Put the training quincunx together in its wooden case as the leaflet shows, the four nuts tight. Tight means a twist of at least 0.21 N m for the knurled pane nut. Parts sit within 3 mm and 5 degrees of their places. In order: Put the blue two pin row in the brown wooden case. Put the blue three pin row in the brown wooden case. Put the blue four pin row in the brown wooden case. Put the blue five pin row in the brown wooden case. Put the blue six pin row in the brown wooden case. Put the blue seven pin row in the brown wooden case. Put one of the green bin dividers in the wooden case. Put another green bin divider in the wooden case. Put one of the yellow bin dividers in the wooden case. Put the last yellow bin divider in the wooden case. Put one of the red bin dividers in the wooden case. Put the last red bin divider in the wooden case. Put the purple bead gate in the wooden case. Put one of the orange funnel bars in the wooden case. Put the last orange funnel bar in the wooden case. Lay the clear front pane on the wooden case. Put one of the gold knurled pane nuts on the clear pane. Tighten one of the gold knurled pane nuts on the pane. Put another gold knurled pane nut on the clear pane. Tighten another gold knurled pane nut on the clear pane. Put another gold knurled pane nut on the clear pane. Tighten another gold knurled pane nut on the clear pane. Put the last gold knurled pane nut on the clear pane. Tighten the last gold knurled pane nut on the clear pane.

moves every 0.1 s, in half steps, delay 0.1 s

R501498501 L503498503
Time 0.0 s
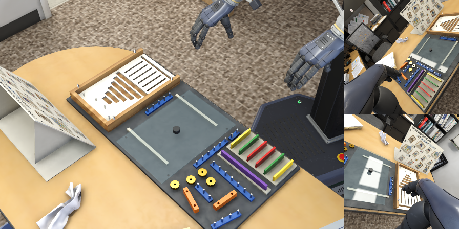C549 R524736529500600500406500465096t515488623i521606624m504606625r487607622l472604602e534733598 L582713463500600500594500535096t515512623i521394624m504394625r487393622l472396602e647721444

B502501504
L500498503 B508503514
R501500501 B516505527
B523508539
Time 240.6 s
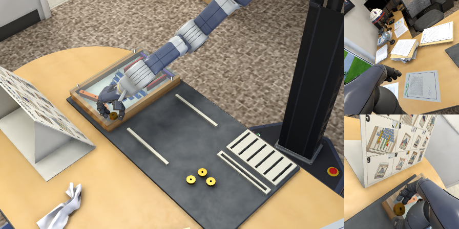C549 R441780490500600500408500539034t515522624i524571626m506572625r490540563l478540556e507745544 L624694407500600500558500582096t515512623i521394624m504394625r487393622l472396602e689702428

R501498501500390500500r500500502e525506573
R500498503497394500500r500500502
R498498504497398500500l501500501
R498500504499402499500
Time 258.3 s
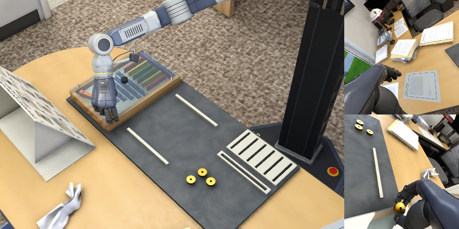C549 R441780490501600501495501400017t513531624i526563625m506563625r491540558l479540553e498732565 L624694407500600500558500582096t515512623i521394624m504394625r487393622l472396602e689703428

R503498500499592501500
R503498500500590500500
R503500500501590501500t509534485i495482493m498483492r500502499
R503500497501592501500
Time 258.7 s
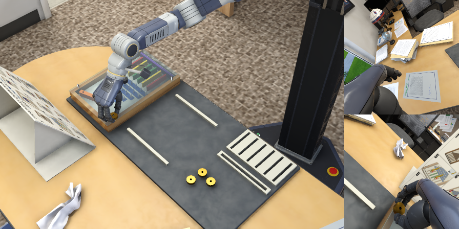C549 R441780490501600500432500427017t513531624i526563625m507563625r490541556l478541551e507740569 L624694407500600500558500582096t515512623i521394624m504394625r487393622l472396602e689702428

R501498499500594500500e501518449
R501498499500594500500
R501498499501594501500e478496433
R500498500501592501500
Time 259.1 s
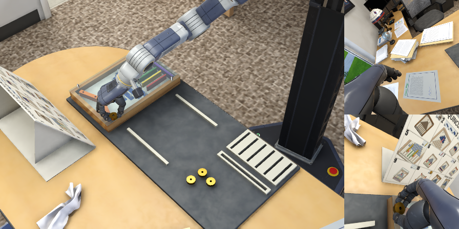C549 R441780490501600499402501480017t516531624i525563625m505562625r490543556l478541551e509745559 L624694407500600500558500582096t515512623i521394624m504394625r487393622l472396602e689702428

R499498499501584501500
R499498499503574500500
R500498500503568500500
R499498501500562500500e477472441
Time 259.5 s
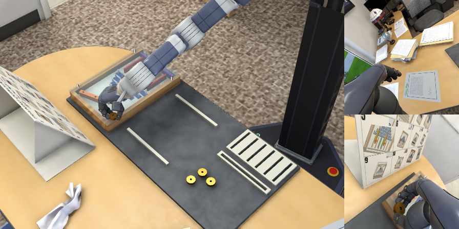C549 R441780489500600500413500549017t514531624i525563625m505563625r490543556l478541551e504742544 L624694407500600500558500582096t515512623i521394624m504394625r487393622l472396602e689702428

R499498501500556500500
R499498501500552500500
R499498501501544499500t513534484i496482493
R500498503501536499500
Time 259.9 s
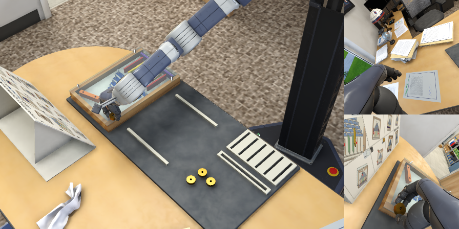C549 R441780489500600499442500581017t509531623i525562625m505564625r490543556l478541551e500737532 L624694407500600500558500582096t515512623i521394624m504394625r487393622l472396602e689702428

R500498503500530500500t516534484
R500498503500522500500
R501498501500512500500t518535484
hold
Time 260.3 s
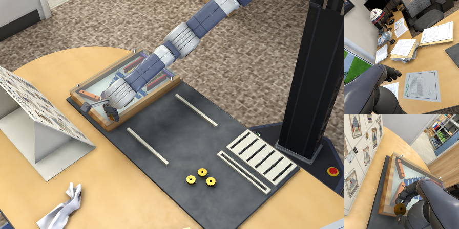C549 R440780489500600500461500592016t508531623i525561625m505564625r490543556l478541551e499733526 L624694407500600500558500582096t515512623i521394624m504394625r487393622l472396602e689702428

hold
R500498503500504500500t512520494i497490497m500490496
R500498503500508500500t501502500i500499500m500499500
R501498501500508500500t500499500i500501500m500501500
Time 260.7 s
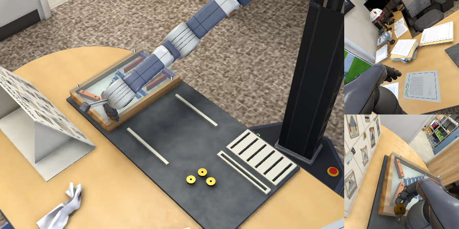C549 R440780489500600500463500593017t508531623i525561625m506564625r490543556l478541551e499733525 L624694407500600500558500582096t515512623i521394624m504394625r487393622l472396602e689702428

R501498501500506500500t501498500i500503500m500502500
Rt502497500i500504500m500503500
Rt503492500i500507500m500507500r500499502l500499501
Rt506492500i500507500r500499504l500499503
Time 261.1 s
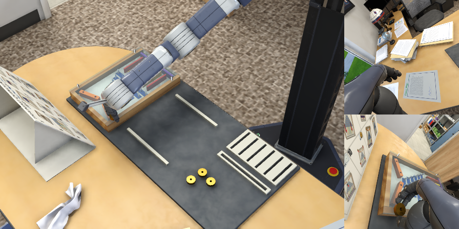C549 R440780489500600500467500594023t507528624i525564625m506567625r490543556l478541551e499732524 L624694407500600500558500582096t515512623i521394624m504394625r487393622l472396602e689702428

Rt505496500i499505500m500502500l501498506
Rt504500501r500499506
Rt502501501r500500504l500500503
Rr500501503l500500503
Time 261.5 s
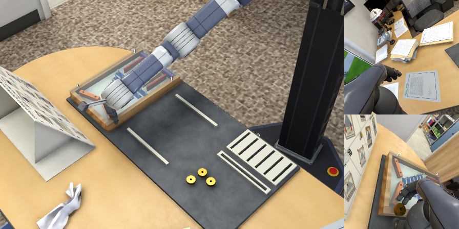C549 R440780489500600500467500594035t513521624i524571625m506571625r490541561l479539556e499732524 L624694407500600500558500582096t515512623i521394624m504394625r487393622l472396602e689702428

R501500501t501500500r500500502l500500502
Rm501500500
Rr500499501l500500501
Rr500499501
Rr500499501
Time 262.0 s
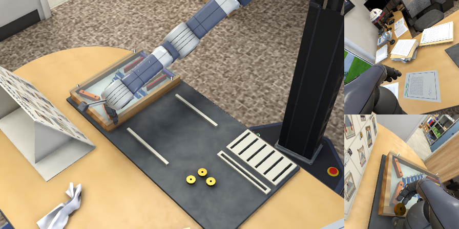C549 R440780489500600500467500594034t514522624i524571625m507571625r490541565l478539559e499732524 L624694407500600500558500582096t515512623i521394624m504394625r487393622l472396602e689702428

R500494503
R500484503r500500501
R507472499i500501500m500501500
R517464489500498500500
R527468477500490500500
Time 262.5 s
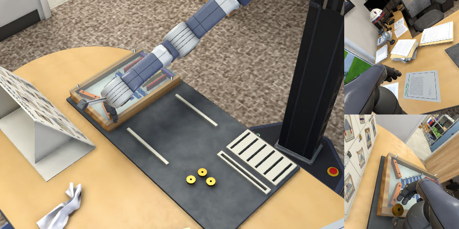C549 R441777489500600500467500594034t514522624i524572625m507571625r490540566l478539559e498732524 L624694407500600500558500582096t515512623i521394624m504394625r487393622l472396602e689702428

R539478466500478500500
R553490455500466500500e513518505
R565496444500452500500e515522507
R571500438500440500500e518524508
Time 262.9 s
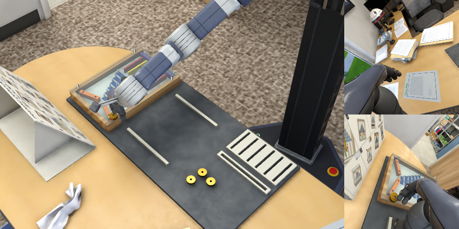C549 R449772481500600500452500588035t514522624i524572625m507572625r490540566l478539559e500734524 L624694407500600500558500582096t515512623i521394624m504394625r487393622l472396602e689703428

R575500434499432499500e520522509
R578500434499424499500e515520513
R578500434500418500500e511518517
R577500433500412500500e508514517
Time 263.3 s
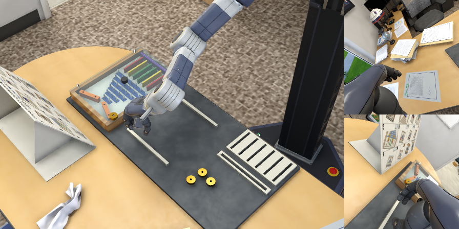C549 R466772466500600500415500552035t514522624i524572625m507572625r490540566l478539559e504739527 L624694407500600500558500582096t515512623i521394624m504394625r487393622l472396602e689702428

R575498434499408499500e504508518
R575500434499408499500e501504518
R575500434499408499500e495500513
R574500435499408499500e491496511
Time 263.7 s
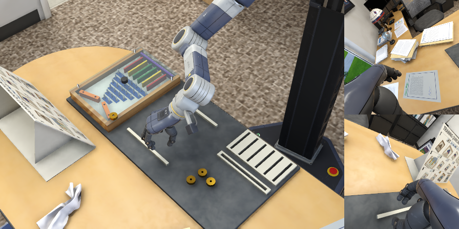C549 R481772453500600500400500494035t514522624i524572625m507572625r490540566l478539559e505741531 L624694407500600500558500582096t515512623i521394624m504394625r487393622l472396602e689702428

R565504441499412499500e490492510
R555510450499418499500e488490511
R543518461499424499500e487490512
R528524474499432499500e487490515
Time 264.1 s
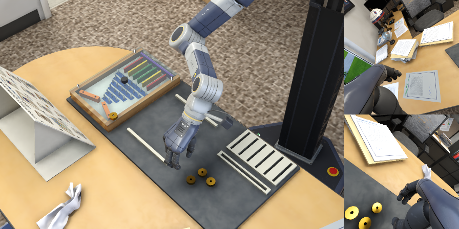C549 R498773438500600501433501426035t514522624i524572625m507572625r490540566l478539559e503740533 L624694407500600500558500582096t515512623i521394624m504394625r487393622l472396602e689702428

R513524485499442499500e487490515
R504520493497454500500e488490514
R499516499499466499500
R497510503499478499500
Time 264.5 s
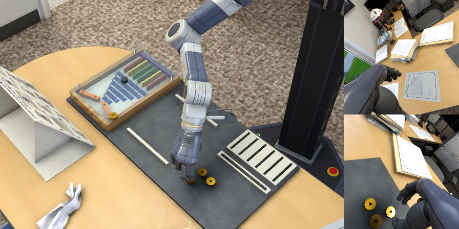C549 R503779433499600500473500404035t514522624i524572625m507572625r490540566l478539559e500738536 L624694407500600500558500582096t515512623i521394624m504394625r487393622l472396602e689703428

R497504503499490499500
R499502501
R499500501
hold
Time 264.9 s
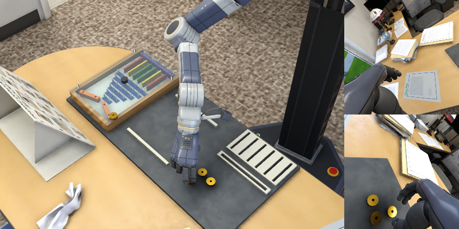C549 R503780433500600500483500401035t514522624i524572625m507572625r490540566l478539559e499737537 L624694407500600500558500582096t515512623i521394624m504394625r487393622l472396602e689702428

hold
hold
R501506501
R500516500
R499524501
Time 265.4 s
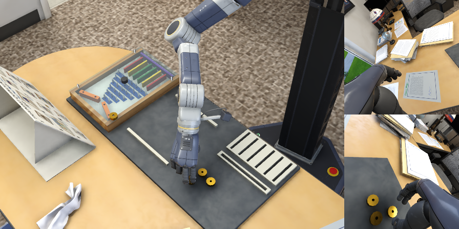C549 R503782433500600500483500402035t514522624i524572625m507572625r490540566l478539559e500737537 L624694407500600500558500582096t515512623i521394624m504394625r487393622l472396602e689702428

R500530503
R500530503
R501526501t501505500i500497500m500495500
R500518500i500496500
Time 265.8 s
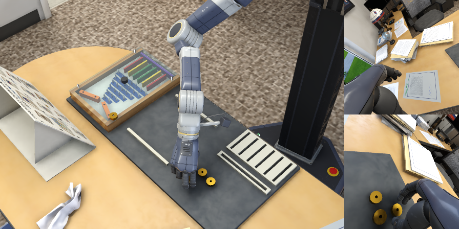C549 R503788433500600500483500402035t514522624i524572625m507572625r490540566l478539559e501739537 L624694407500600500558500582096t515512623i521394624m504394625r487393622l472396602e689702428

R500512503t500505500i500496500m500495500
Rt500504500i500496500m500495500
Rt500504500i500496500m500495500
Rt500504500i500496500m500499500
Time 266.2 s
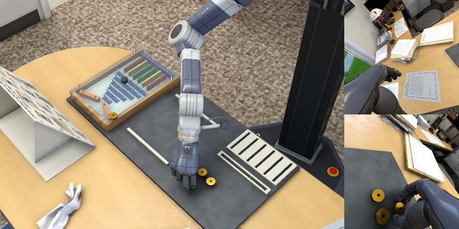C549 R503790433500600500483500401024t515528624i524567625m507566626r490540566l478539559e503740537 L624694407500600500558500582096t515512623i521394624m504394625r487393622l472396602e689702428

Rt500499500i500496500
Ri500495500
Rt500506499i499499500m499495499
R500498500t501514497i499497499m499493498r500500498l501500498
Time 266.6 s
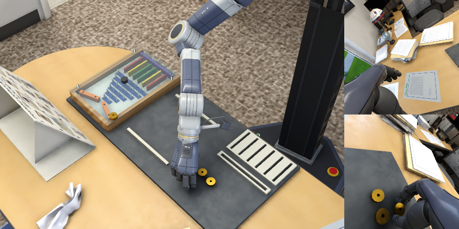C549 R503790433500600500483500402023t515526625i524563626m507565626r490540566l478539559e502740537 L624694407500600500558500582096t515512623i521394624m504394625r487393622l472396602e689702428

R500490500t501516496m500493498r500500497
R500476503t501514496i499496498l501500497
R500458503i499494498m500492497r500500497e484484498
R501444504t501513496m499491496r500500497l501500498e480478497
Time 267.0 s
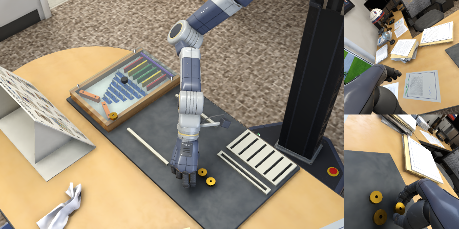C549 R503787433500600500483500402020t515530624i524564625m507565626r490540563l479539557e502740537 L624694407500600500558500582096t515512623i521394624m504394625r487393622l472396602e689703428

R497438511r500500497l500500498e480478502
R494440522t500514496r500500497l500500498e484482512
R488452542500498500500t500515496l500500498e489490532
R479466562500496500500r500501497l500501498e494498552
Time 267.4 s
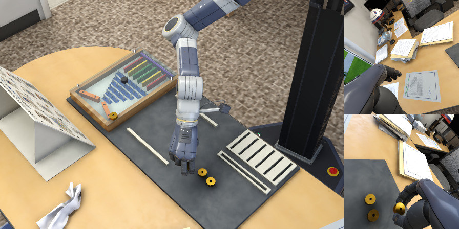C549 R502775435500600500483500402019t516530624i524564625m506564626r491540560l479539555e498735538 L624694407500600501558500582096t515512623i521394624m504394625r487393622l472396602e689702428

R470480584500496500500t500516495i499493498l500501498e504504576
R465490602500496500500t501518494m500490496e515508594
R463496612501494499500r499501499l500501499e526506600
R462500616501492499500r499501499l500501499e534504600
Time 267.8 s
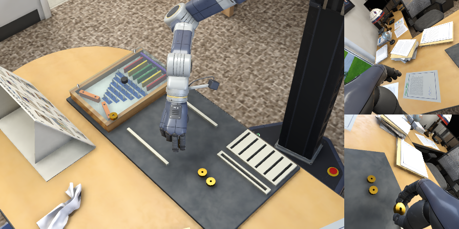C549 R495770456499600499486499401019t515530624i524563625m506564626r491541557l479540552e499736555 L624694407500600500558500582096t515512623i521394624m504394625r487393622l472396602e689703428

R460500618501490499500i499492498e540498597
R459500616501490499500e543494589
R460500615500490500500r500502499e545490582
R460502618500490500500
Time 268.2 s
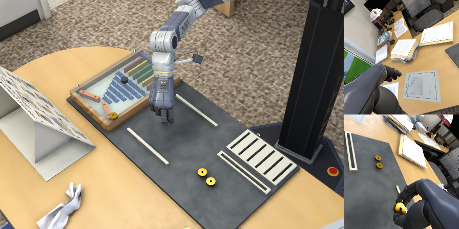C549 R486770481500600499493499400019t515530624i524563625m506564626r490542557l478541551e508737577 L624694407500600500558500582096t515512623i521394624m504394625r487393622l472396602e689702428

R460500618501490499500
R459500616501488499500
R460500612501488499500
R461500607503490500500e539520507
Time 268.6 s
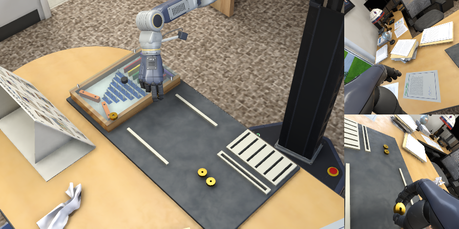C549 R477770507500600499501499400019t515530624i524563625m506564626r490543556l478541551e519734591 L624694407500600500558500582096t515512623i521394624m504394625r487393622l472396602e689703428

R461498609501490501500e543558467
R462500614501490499500e528550462
R462502616501490499500e505518482
R460502618501490499500e490492504
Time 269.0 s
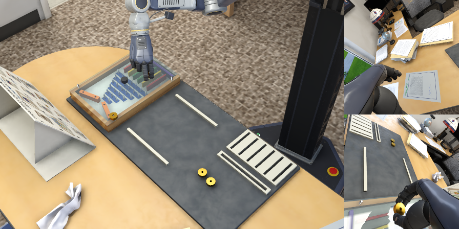C549 R468770531500600499509499400019t515530624i524563625m506564626r490543556l478541551e528742589 L624694407500600500558500582096t515512623i521394624m504394625r487393622l472396602e689703428

R460500618501490499500e480476516
R462500614503490500500
R464502601503492500500
R470502587501494499500
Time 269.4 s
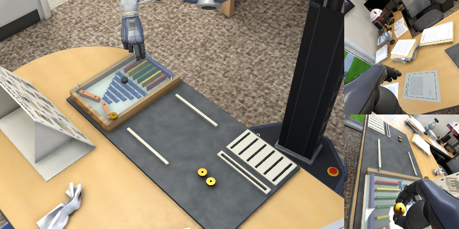C549 R459771557500600499516499401019t515530624i524563625m506564626r490543556l478541551e525738592 L624694407500600500558500582096t515512623i521394624m504394625r487393622l472396602e689703428

R477504566500494500500
R483508549501494501500t500518495
R491510534
R497510520501498501500
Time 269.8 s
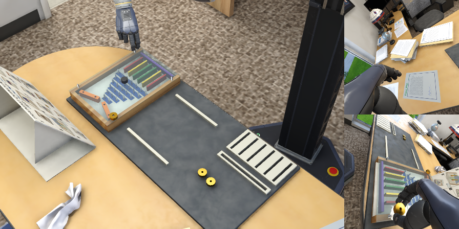C549 R454772570500600499521499402019t515530624i524563625m506564626r490543556l478541551e520732594 L624694407500600500558500582096t515512623i521394624m504394625r487393622l472396602e689703428

R498508510501498501500
R500504503
hold
hold
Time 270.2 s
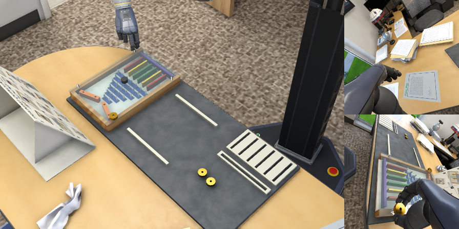C549 R454774572500600500522500402019t514530625i524563625m506564626r490543556l478541551e519731594 L624694407500600500558500582096t515512623i521394624m504394625r487393622l472396602e689703428

hold
hold
hold
R503498500
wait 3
R503502500
R504508502
R503510503
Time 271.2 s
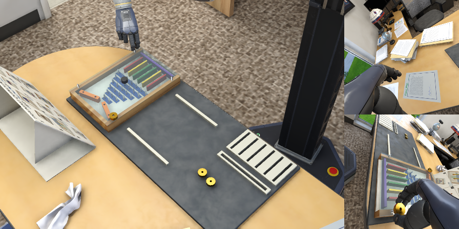C549 R454774572500600500521500402019t514530625i524563625m506564626r490543556l478541551e519731594 L624694407500600500558500582096t515512623i521394624m504394625r487393622l472396602e689702428

R503510503
R503510500
R503510500
R501508501
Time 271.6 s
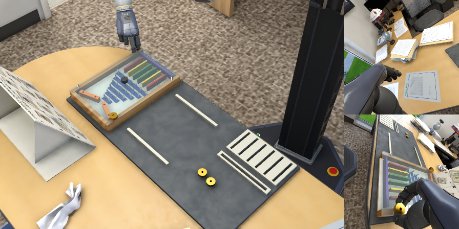C549 R454777572500600500521500402019t514530625i524563625m506564626r490543556l478541551e520732594 L624694407500600500558500582096t515512623i521394624m504394625r487393622l472396602e689703428

R501508501
R501508501
R501506501
Rt502518495m500489496
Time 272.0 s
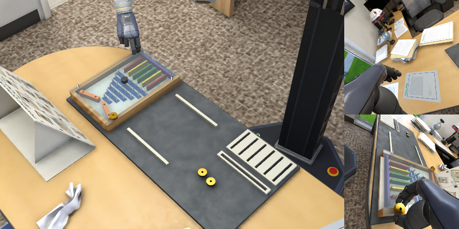C549 R454779572500600500522500402019t514530624i524563625m506564626r490543556l478541551e520733593 L624694407500600500558500582096t515512623i521394624m504394625r487393622l472396602e689703428

hold
hold
R503500500500516500500e515506505
R503500500500536500500e530532491
R501500499500558500500e542568454
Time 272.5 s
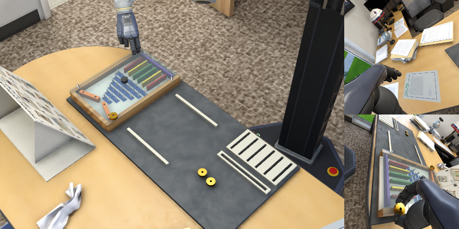C549 R454779572500600500517500401019t514530625i524563625m507564626r490543556l478541551e521733594 L624694407500600500558500582096t515512623i521394624m504394625r487393622l472396602e689702428

R501500499500578500500e548584429
R501500499500590500500t504518494e552582415
R501498499500596500500e548574399
R500498497500600500500e541562386
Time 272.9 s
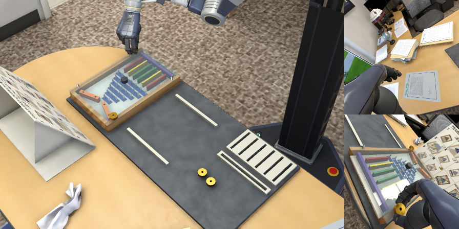C549 R454779572500600500471500404019t514529625i524562625m507564626r490543556l478541551e531749580 L624694407500600500558500582096t515512623i521394624m504394625r487393622l472396602e689703428

R500500497500602500500e538548386
R501500499500604500500e541534401
R503500500501604499500
R503500500501602499500
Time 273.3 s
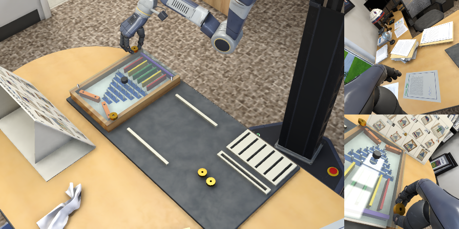C549 R454779571500600499408500461019t515529624i524562625m507564626r490543556l478541551e540760557 L624694407500600500558500582096t515512623i521394624m504394625r487393622l472396602e689702428

R501500499500602500500
R501500499500602500500
R500500497500602500500
R500500497501602499500
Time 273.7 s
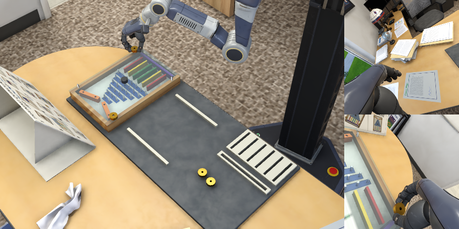C549 R454779571500600499407501537019t515530624i524563625m507565626r490543556l478541551e547762549 L624694407500600500558500582096t515512623i521394624m504394625r487393622l472396602e689702428

R500500497501602499500
R499500499501602499500
R500500500501602499500t501517496e418478501
R500500500500586500500t501508498i499497499m499495498
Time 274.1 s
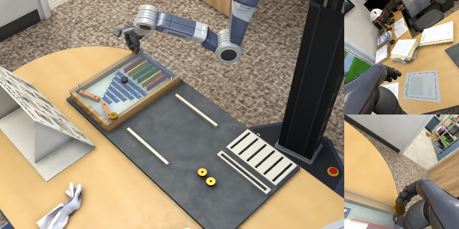C549 R454779571500600500460500592019t516530624i524563625m507564626r490543556l478541551e537760549 L624694407500600500558500582096t515512623i521394624m504394625r487393622l472396602e689702428

R500500500500560500500t500500499i500501500m500501500
R500500500499522499500t500499500i500502500m500502500
R501498501499484499500t500497500i500503500m500503500
R503498503500444500500t500496500i500504500m500503500
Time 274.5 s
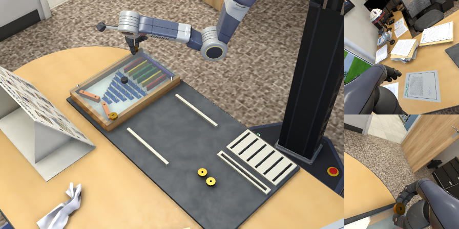C549 R454779571500600500505500600022t515528624i524565625m507566626r490543556l478541551e526757548 L624694407500600500558500582096t515512623i521394624m504394625r487393622l472396602e689703428

R501500501500412500500t500494500i500506500m500505500r500498502l500499502
R503500500500396500500r500499503l500499503
R503498500500392500500t500498500r500498507l501497504
R501498501499392501500r500500505l501499505
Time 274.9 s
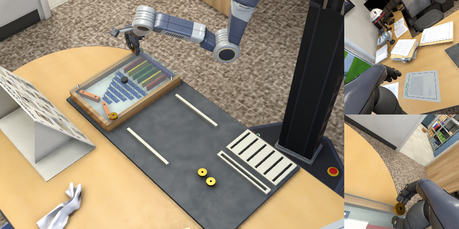C549 R454780571501600500448501586033t515523624i524571625m507571626r490542558l478540553e539761549 L624694407500600500558500582096t515512623i521394624m504394625r487393622l472396602e689702428

R500498503500394503500r500499503e534504506
R500498503500396503500r500500502l500500503
R500498503499396501500r500500502
R499498501499394501500r500500502l500500502
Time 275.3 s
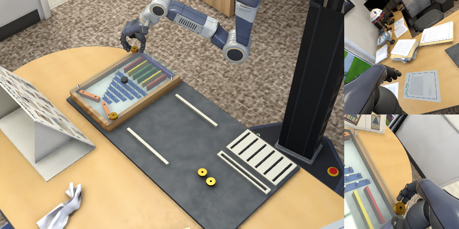C549 R455779571501600500402501521034t515522624i524571625m507572626r490541563l479539558e547762550 L624694407500600500558500582096t515512623i521394624m504394625r487393622l472396602e689702428

R500500503499392501500
R500498503499390501500r500499501e443476562
R500498503497390500500r500499501
R501498504497390500500
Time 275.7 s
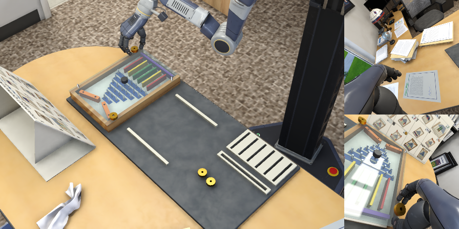C549 R454779571500600501418501443034t515522624i524571625m507572626r490541565l478539560e537759560 L624694407500600500558500582096t515512623i521394624m504394625r487393622l472396602e689703428

R500498503497390500500
R500498503500392500500t500505500i500495500m500494499
R501498501500392500500
R501496501500404500500t499505500i500495500m500494500e441438540
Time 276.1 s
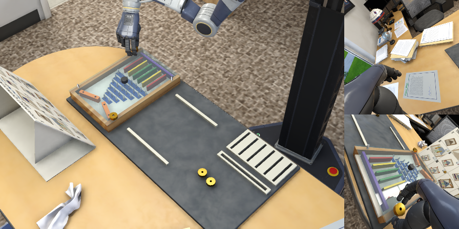C549 R454780572500600500488500401032t516523624i524570625m507571626r490540566l478539560e521748573 L624694407500600500558500582096t515512623i521394624m504394625r487393622l472396602e689703428

R500496503499430501500t499504500i500495500m500495500e462448542
R501498501497460500500t499499500i500495500m500495500e479464531
R501500501500484500500i500497500m500499500
Rt501507498i499498499m500498499l500500499
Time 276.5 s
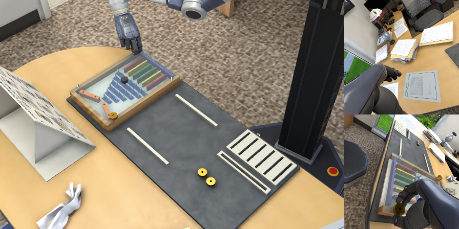C549 R454779571500600500542500409022t515527625i524565626m507564626r490540566l478539560e512737581 L624694407500600500558500582096t515512623i521394624m504394625r487393622l472396602e689703428

R503500503500500500500t501514496i499495498m499494497r500500497l501500497
Rt502519495i498492497m499492496
R501498501500510500500t502517496r500500497l501501497
R501498501500528500500m500492497r500500497l501500497
